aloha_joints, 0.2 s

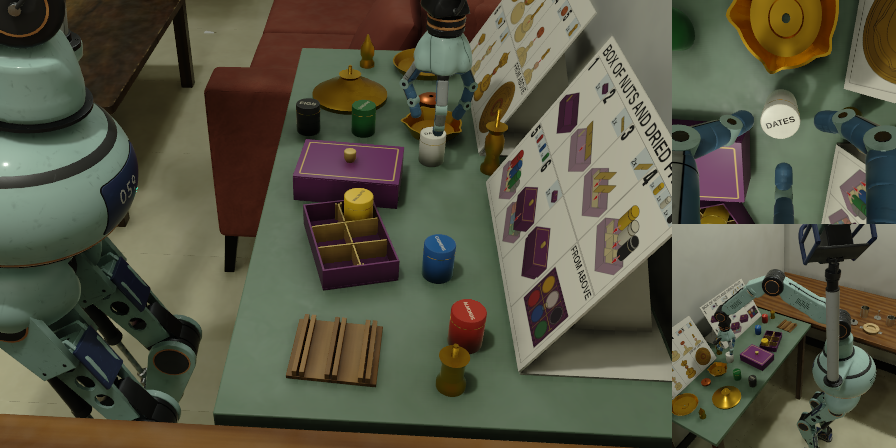R joints -18 47 79 -3 47 50, 552 189 869, 0 0 -100, 87 -50 0, 61, tips 0 -39 146, 33 20 146, -33 19 147. Torso joints 288. Base. Camera 460 -941 1476, -6 80 -60, 100 7 0
[-0.321, 0.817, 1.380, -0.059, 0.828, 0.879, 0.43, 0.000, -0.039, 0.146, 0.033, 0.020, 0.146, -0.033, 0.019, 0.147, 0.288, 0.000, 0.000, 0.000]

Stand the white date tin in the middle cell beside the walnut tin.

[-0.325, 0.839, 1.382, -0.060, 0.804, 0.885, 0.37, 0.000, -0.035, 0.146, 0.029, 0.018, 0.146, -0.028, 0.017, 0.147, 0.288, 0.000, 0.000, 0.000]
